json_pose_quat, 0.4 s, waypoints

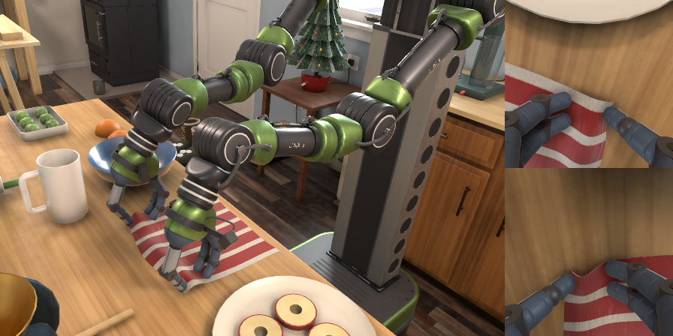R 782 2 17, 0 0 -100, -100 3 0, 29, tips 0 -22 145, 12 24 146, -12 25 146. L 787 208 17, 0 0 -100, 98 20 0, 31, tips 0 23 145, 12 -25 147, -12 -25 146. Camera 1063 663 532, -57 -66 -50, -78 63 6
{"right": {"position": [0.782, 0.002, 0.017], "rotation": [0.001, -0.698, 0.716, -0.002], "gripper": 0.029, "thumb": [0.000, -0.022, 0.145], "index": [0.012, 0.024, 0.146], "middle": [-0.012, 0.025, 0.146]}, "left": {"position": [0.787, 0.208, 0.017], "rotation": [0.001, -0.632, -0.775, -0.002], "gripper": 0.031, "thumb": [0.000, 0.023, 0.145], "index": [0.012, -0.025, 0.147], "middle": [-0.012, -0.025, 0.146]}}

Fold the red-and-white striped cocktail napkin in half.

{"right": {"position": [0.774, 0.002, 0.012], "rotation": [0.000, -0.698, 0.716, -0.002], "gripper": 0.016, "thumb": [0.000, -0.014, 0.145], "index": [0.012, 0.018, 0.146], "middle": [-0.012, 0.018, 0.146]}, "left": {"position": [0.780, 0.207, 0.012], "rotation": [0.001, -0.632, -0.775, -0.001], "gripper": 0.016, "thumb": [0.000, 0.015, 0.146], "index": [0.012, -0.018, 0.147], "middle": [-0.012, -0.017, 0.147]}}
